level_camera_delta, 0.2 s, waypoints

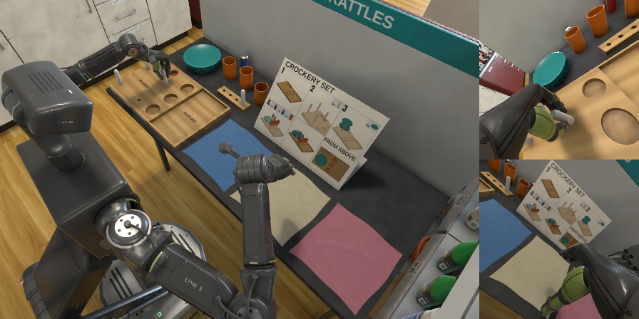R 83 752 447, -1 100 -1, 65 1 76, 96, tips 15 -12 123, 21 106 124, 4 106 125, -13 107 122, -28 104 102. L -330 877 1062, 0 100 0, -66 0 -75, 9, tips 16 -28 124, 24 -54 126, 6 -51 125, -10 -43 56, -22 -42 51. Base. Camera 1753, 0 82 57, 100 0 0

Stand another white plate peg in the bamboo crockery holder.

R500500500500500500500 L500504500500500500491t502487497i498509496m499505498r499500500l500500500 B500500500
